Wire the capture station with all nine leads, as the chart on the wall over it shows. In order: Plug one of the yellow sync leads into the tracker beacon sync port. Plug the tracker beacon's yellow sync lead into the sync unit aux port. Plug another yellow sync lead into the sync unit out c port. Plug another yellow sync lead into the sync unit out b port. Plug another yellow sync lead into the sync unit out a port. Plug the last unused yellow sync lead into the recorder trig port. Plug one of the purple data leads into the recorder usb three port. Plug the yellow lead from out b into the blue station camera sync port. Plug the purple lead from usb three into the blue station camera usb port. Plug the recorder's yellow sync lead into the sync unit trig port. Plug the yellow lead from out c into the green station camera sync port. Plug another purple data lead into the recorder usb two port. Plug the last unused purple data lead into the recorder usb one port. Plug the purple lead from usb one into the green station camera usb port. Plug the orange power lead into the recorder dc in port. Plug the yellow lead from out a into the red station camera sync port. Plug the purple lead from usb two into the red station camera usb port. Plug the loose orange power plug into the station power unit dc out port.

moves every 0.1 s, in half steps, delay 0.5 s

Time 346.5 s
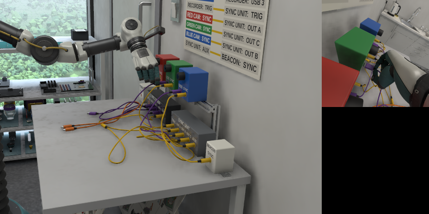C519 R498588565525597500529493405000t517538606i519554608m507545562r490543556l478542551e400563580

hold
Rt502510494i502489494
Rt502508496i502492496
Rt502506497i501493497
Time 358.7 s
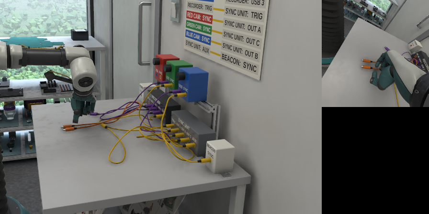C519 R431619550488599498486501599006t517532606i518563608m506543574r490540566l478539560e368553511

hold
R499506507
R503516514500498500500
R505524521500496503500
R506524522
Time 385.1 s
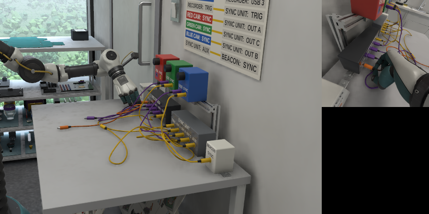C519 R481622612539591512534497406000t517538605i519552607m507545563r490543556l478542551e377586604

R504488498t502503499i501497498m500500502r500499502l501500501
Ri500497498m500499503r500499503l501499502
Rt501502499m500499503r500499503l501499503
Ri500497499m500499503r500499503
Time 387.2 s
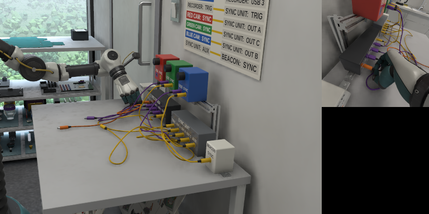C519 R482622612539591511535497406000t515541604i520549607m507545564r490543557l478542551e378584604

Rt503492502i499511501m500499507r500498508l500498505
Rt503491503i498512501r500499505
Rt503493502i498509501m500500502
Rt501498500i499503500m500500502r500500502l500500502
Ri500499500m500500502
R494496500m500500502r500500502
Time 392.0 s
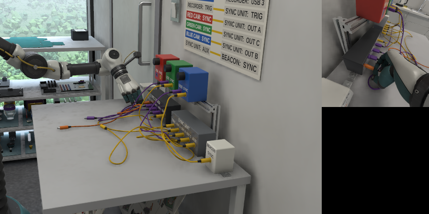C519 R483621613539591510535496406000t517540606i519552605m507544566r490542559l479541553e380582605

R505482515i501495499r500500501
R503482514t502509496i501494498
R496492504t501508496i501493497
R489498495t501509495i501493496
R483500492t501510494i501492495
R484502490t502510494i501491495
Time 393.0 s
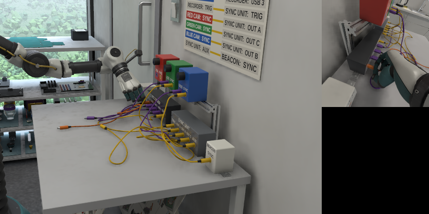C519 R484620615539592511535496406000t517542606i521552607m507544569r490541561l479540555e380581606

Rt501500499r500501498l500501498
Rm499500500r500501500l500501500
Rm500500502r500500501l500500501
Rm500500502
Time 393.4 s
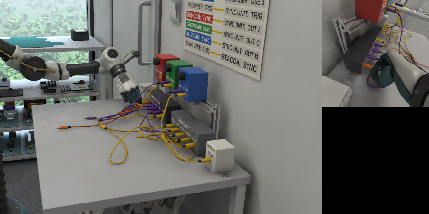C519 R482620614539591511535496406000t517542606i519552607m507544567r490541560l479540554e378583605

Rt500500499i499501500m500500503r500500502l500500502
Rt500495500i499505500m500500505r500500502l501498503
Rt500492501i499509501m500500506r500497504l501498503
Ri499508501m500500505r500497504l501499503
Rl500500502
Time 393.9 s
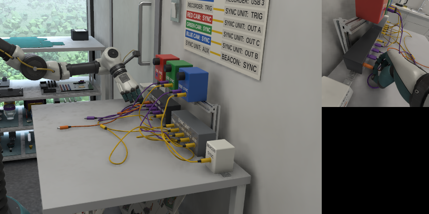C519 R482620614539591511535496406000t517540606i520553607m507544566r490542559l478540554e378583605

Ri499501500r500500502l500500502
hold
Rr500501501l500500501
R499498499
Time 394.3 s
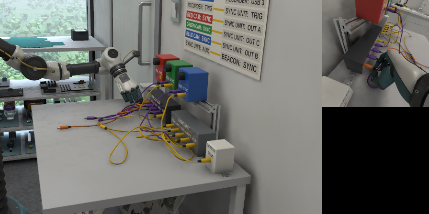C519 R482620614539591511535496406003t517534606i519561608m507544573r491539563l479539557e378583605

R500500494r500501501
R503500494
R504500498
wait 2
R499494501500500500500
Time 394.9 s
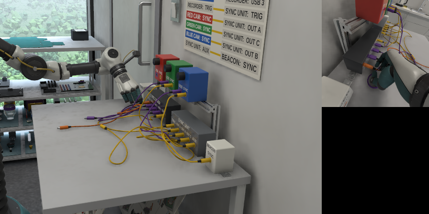C519 R482621614539592511535496406005t517532607i518562608m506544574r491540565l479539559e379583605

hold
hold
Rt500505500i500495500
hold
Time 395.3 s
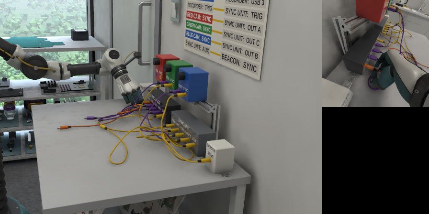C519 R483621613539592510535496406005t517532607i518562608m506544574r491540566l479539559e379582605

Ri501494500
Ri501494500
Ri500500499
Rt501501497i501495496r499500499
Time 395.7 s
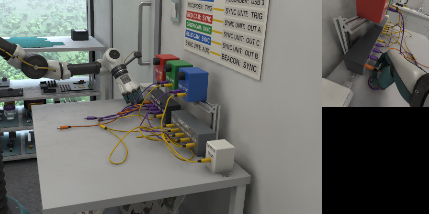C519 R483621613539592511535496406005t517532607i518562608m506544574r491540566l479539559e379582605

Rt501506494i502491493m500500497r499500497l500501498
R497496500t502511492i503486491r500500497l501500497
Ri503487492m500500497r500500497l501501497
Rt502512494i503486492m500500497r500500497l501501498
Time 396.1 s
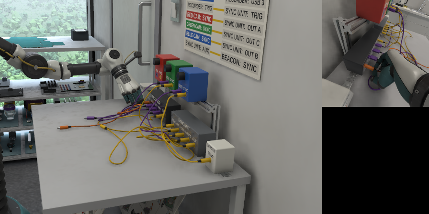C519 R483621613539592510535496406000t517536607i519557610m507544574r491540566l479539559e379582605

Rm500500497r500500497l501500498
Rm500500497r500500497l500500498
Rm500500497l500500498
Rm500500497r500501497l500500498
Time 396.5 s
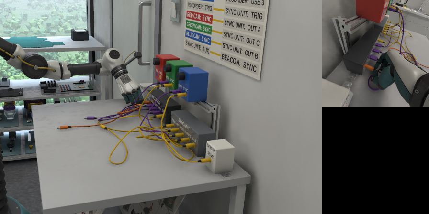C519 R483621613539592511535496406000t517536605i519556608m507544571r490540563l479539556e379582605

hold
Rm500500497r500501498l500501498
hold
Rt502514492i503485490m500501498r500501499
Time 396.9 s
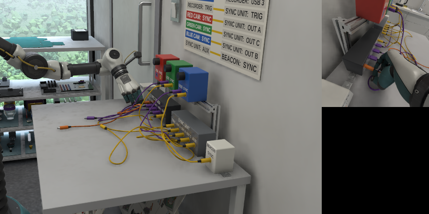C519 R483621613539592510534496406000t517536606i519555608m507544567r490540560l479540554e380582605

R499492504t503521487i505479484m500501500r499502499l500501500
R503488508t504523484i506477481
R506486511t504524483i506475480l500501500
R509488514
R512490517m500500499
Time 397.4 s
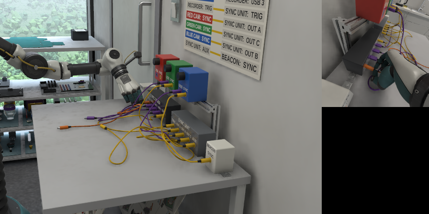C519 R483621613539592510534496406000t517536606i519555608m507544563r490541557l478541552e380582605

R515490519i506474479
hold
hold
R506494511
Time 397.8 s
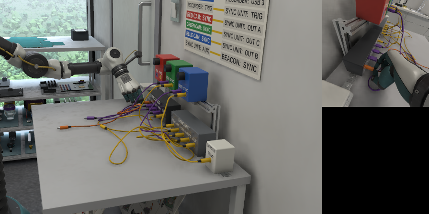C519 R484620613538592510534496406000t517538606i518556609m507545563r490543556l478542551e381580606

R497496506
R494498503
R490500502
hold
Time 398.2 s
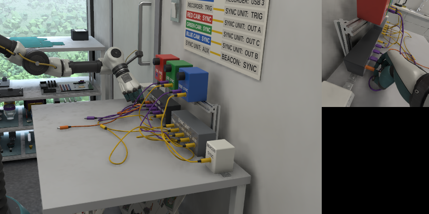C519 R484620613538592509533496406000t514538606i518557610m507545562r490543556l478542551e381579607

R494498506
hold
hold
hold
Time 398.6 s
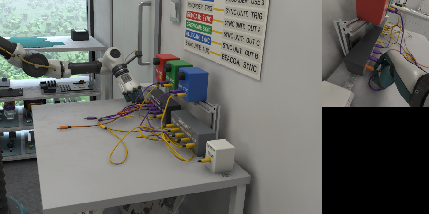C519 R484620613539592510534496406000t515538606i518557610m507545562r490543556l478542551e380582606

Rt504520486i506477482
Rt501509495i502489494
Rt500499500i500501500
Rt500497500i500503500
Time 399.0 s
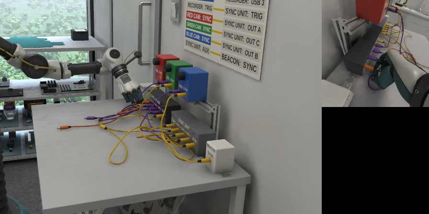C519 R483621613539592510534496406000t517539606i518557610m507545562r490543556l478542551e380582606

Rt500495500i500505500
Rt500495500i499506498m500499504r500499502l501498502
Ri500503498m500498507r500498506l500499503
Rt501498501i500500499m500498508r500499505l501498505
Rt501499501m500500506l500499503
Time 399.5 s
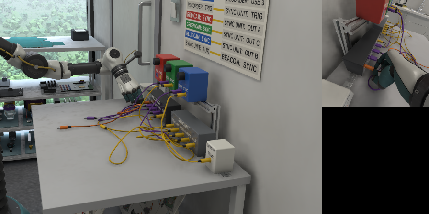C519 R483621613539592510534496406000t517538606i518557610m507545562r490543556l478542551e380582606

R493490499i500499500m499501505r500500502
R489484497r500500502l500500502
R474474495
R462466491m500500501r500500502
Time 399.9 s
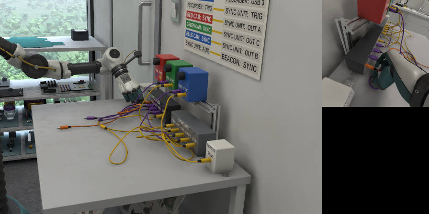C519 R483621614539592511535496406004t516534606i518563608m507544566r490541559l478541553e380582606

R452462487i500499499l501500502
R450462486
R462472488r500499501
hold
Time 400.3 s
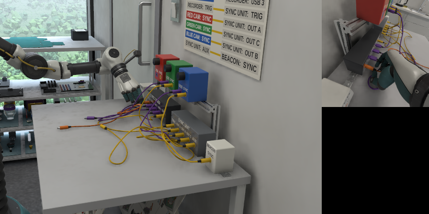C519 R482619613539592511535496406005t517532607i518562608m506544573r490541563l478540557e378584605

Rr500499501l500499500
hold
hold
R497494489503492503500t500499500i500501500
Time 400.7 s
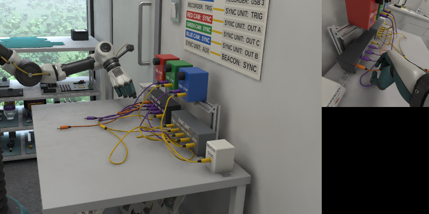C519 R473612611539591511535496406005t517532607i518561608m506543574r490541565l479540559e372591602

R497492475506480503500
R495490459507468504500
R492488451504456504500
R487484444502444504500
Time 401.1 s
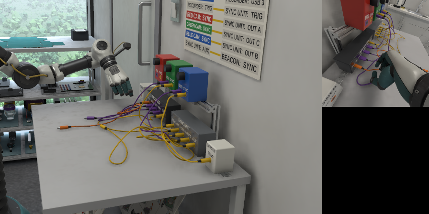C519 R473612610539592511535496406005t517532607i518561608m506543574r490540566l478539559e372591602

R482486441497434503500
R480486442493430502500
R477490445489430500500
R476492450484432502500
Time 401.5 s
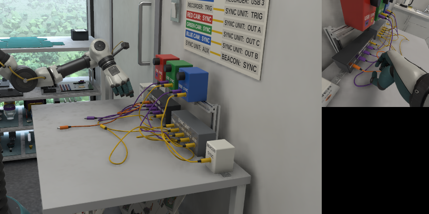C519 R472611605534592520549501413006t517532607i518562608m506544574r490540566l478539559e371596591

R473494453482432502500
R473492453480432503500
R472490451477432503500
R472484451477434503500
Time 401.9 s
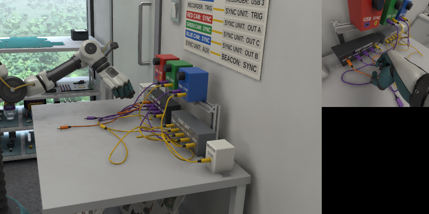C519 R469609594521593529581500442006t517532607i518562608m506544574r490540566l478539559e368599566

R475480451477434503500
R476486447479434508500
R479496444482436510500
R480512442490442510500
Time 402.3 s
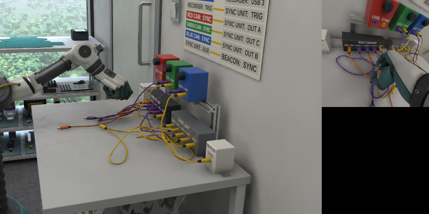C519 R463609584507597523599496486006t517532607i518562608m506544574r490540566l478539559e367590540

R482522441497446511500
R485528444506454508500
R487530447511460503500
R489534451513470498500
